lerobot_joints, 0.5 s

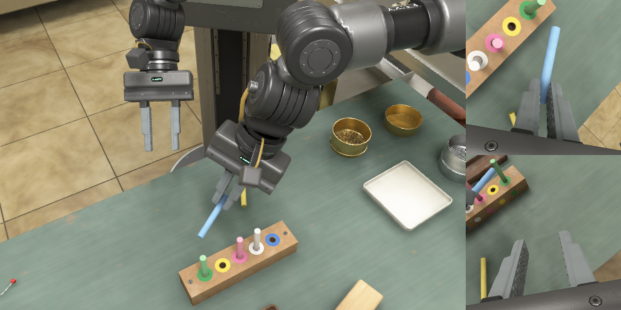R joints 116 -6 -111 132 -82 -32 39, 478 -14 140, 69 15 -71, 21 -98 -1, 34. L joints 101 30 -96 105 -64 4 -28, 557 110 121, 18 -35 -92, -28 -91 29, 9. Torso joints 694. Camera 942 200 674, -65 -13 -75, -18 98 -1
{"right_j1.pos": 116.1, "right_j2.pos": -5.8, "right_j3.pos": -110.6, "right_j4.pos": 131.7, "right_j5.pos": -81.9, "right_j6.pos": -32.4, "right_j7.pos": 38.7, "right_grip.pos": 31, "left_j1.pos": 100.8, "left_j2.pos": 30.1, "left_j3.pos": -96.1, "left_j4.pos": 104.7, "left_j5.pos": -64.3, "left_j6.pos": 3.6, "left_j7.pos": -27.6, "left_grip.pos": 8, "t1.pos": 694.2}

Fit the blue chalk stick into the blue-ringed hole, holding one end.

{"right_j1.pos": 116.1, "right_j2.pos": -5.8, "right_j3.pos": -110.6, "right_j4.pos": 131.6, "right_j5.pos": -81.9, "right_j6.pos": -32.4, "right_j7.pos": 38.7, "right_grip.pos": 31, "left_j1.pos": 99.8, "left_j2.pos": 35.9, "left_j3.pos": -90.3, "left_j4.pos": 97.9, "left_j5.pos": -66.2, "left_j6.pos": 19.2, "left_j7.pos": -0.1, "left_grip.pos": 7, "t1.pos": 694.5}
